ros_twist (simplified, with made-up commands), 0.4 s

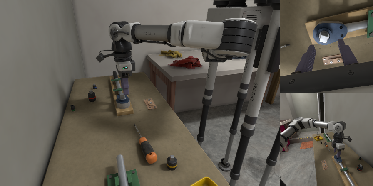R 680 28 95, 1 0 -100, -6 -100 0, 49. Camera 799 677 392, -24 -87 -44, -96 29 -4

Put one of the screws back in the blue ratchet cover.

twist: {linear: {x: -0.197, y: -0.027, z: 0.000}, angular: {x: 0.00, y: 0.00, z: 0.00}}
gripper: {position: 0.018}
